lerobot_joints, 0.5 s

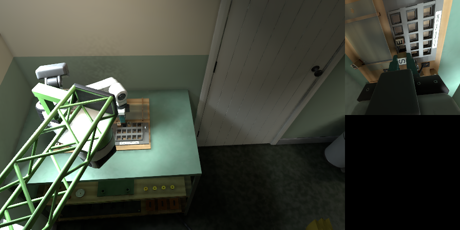R joints -72 78 100 108 -76 -84 30, 717 113 100, -1 0 -100, -92 -38 1, 23. Torso joints 499. Base. Camera -30 -364 1266, 59 14 -79, 31 -95 6
{"j1.pos": -72.3, "j2.pos": 78.1, "j3.pos": 100.2, "j4.pos": 107.8, "j5.pos": -75.7, "j6.pos": -84.5, "j7.pos": 30.3, "grip.pos": 24, "t1.pos": 499.3, "forward.pos": 0.0, "left.pos": 0.0, "turn_left.pos": 0.0}

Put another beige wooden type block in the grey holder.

{"j1.pos": -72.1, "j2.pos": 77.5, "j3.pos": 100.7, "j4.pos": 107.4, "j5.pos": -74.9, "j6.pos": -84.0, "j7.pos": 30.3, "grip.pos": 0, "t1.pos": 499.3, "forward.pos": -0.1, "left.pos": 0.2, "turn_left.pos": 0.0}
